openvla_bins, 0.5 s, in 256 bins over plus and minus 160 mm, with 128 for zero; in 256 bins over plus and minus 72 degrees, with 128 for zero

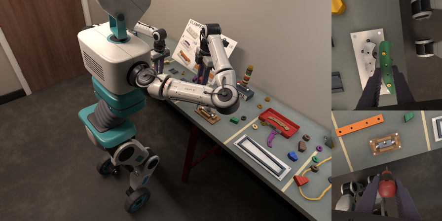R 168 -125 1058, -4 72 70, 27 68 -68, 33. L -45 -234 1420, -5 72 69, -77 42 -49, 25. Base. Camera 889, 5 -72 -70

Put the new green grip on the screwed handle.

128 128 128 128 128 128 0 148 123 146 128 128 128 38 128 128 128
